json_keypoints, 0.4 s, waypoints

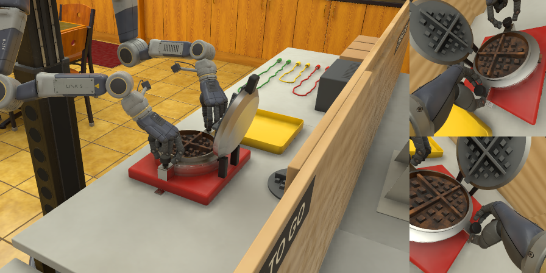R 496 -130 904, 0 1 -100, 97 23 1, 35, tips 15 22 124, 24 72 125, 6 72 125, -10 41 61, -22 40 56. L 495 125 903, 0 1 -100, -76 65 0, 35, tips 15 -22 124, 24 -72 125, 6 -72 125, -10 -40 66, -22 -39 60. Base. Camera 1046 -929 1484, -42 78 -47, 87 48 3
{"right": {"points": [495.2, -131.8, 1023.8, 468.8, -136.2, 903.6, 522.6, -123.8, 904.0], "thumb": [15.2, 21.9, 123.9], "index": [24.2, 71.8, 125.4], "middle": [6.2, 72.2, 125.4], "ring": [-9.8, 40.6, 61.2], "little": [-21.6, 39.7, 56.3]}, "left": {"points": [495.1, 124.1, 1022.8, 474.3, 142.8, 902.9, 515.9, 106.8, 902.6], "thumb": [15.1, -21.8, 124.0], "index": [24.2, -71.6, 125.0], "middle": [6.1, -72.2, 125.1], "ring": [-9.9, -40.4, 65.9], "little": [-21.6, -39.1, 59.9]}, "base": [0.0, 0.0, 0.000]}

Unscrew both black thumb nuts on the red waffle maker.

{"right": {"points": [495.5, -130.4, 1021.6, 473.5, -113.4, 901.7, 517.6, -146.9, 901.6], "thumb": [14.8, 21.6, 123.9], "index": [24.2, 72.2, 125.4], "ring": [-9.8, 40.5, 64.5], "little": [-21.7, 40.2, 57.9]}, "left": {"points": [496.5, 126.2, 1021.4, 496.8, 153.9, 901.5, 495.7, 98.7, 901.4], "thumb": [15.2, -21.6, 124.0], "index": [24.3, -71.7, 125.0], "ring": [-10.0, -40.1, 65.3], "little": [-21.4, -39.2, 60.0]}, "base": [-0.1, 0.0, 0.000]}
